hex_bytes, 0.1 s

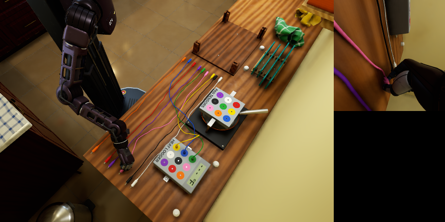R -216 931 184, -39 77 -51, 79 0 -62, 1, tips 12 30 104, 13 52 106, 6 36 62, -8 34 55, -18 33 50. Base. Camera 942, -1 89 46, 100 2 0

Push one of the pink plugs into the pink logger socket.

7EE8027E7800800800FF380780D7F68027EE7F9800800800800800800800800800800800800
